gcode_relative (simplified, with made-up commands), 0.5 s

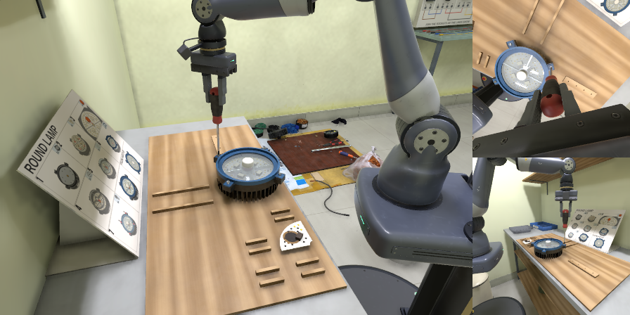R 569 -71 247, 0 1 -100, 93 -36 0, 31. Camera 384 696 545, 15 -84 -52, -99 -16 -2

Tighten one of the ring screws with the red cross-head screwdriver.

G91 G1 X-1.5 Y1.4 Z0.0 A-0.2 B0.1 C-55.6 S21.5
